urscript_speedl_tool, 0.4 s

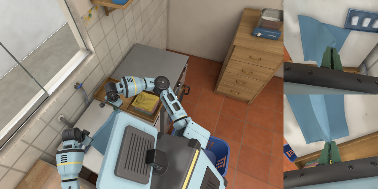R -275 1002 594, -8 100 -4, -84 -4 55, 5. L -418 1002 381, 9 97 24, -84 -5 54, 4. Base. Camera 2023, -8 82 57, 100 10 0

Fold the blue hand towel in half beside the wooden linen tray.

speedl(in_tool([0.000, -0.027, -0.036, 0.06, 0.03, 0.02]), a=5) # right
rq_move(239) # right
speedl(in_tool([-0.011, -0.027, -0.035, 0.06, -0.07, 0.00]), a=5) # left
rq_move(242) # left
set_base([0.001, 0.000, 0.000])
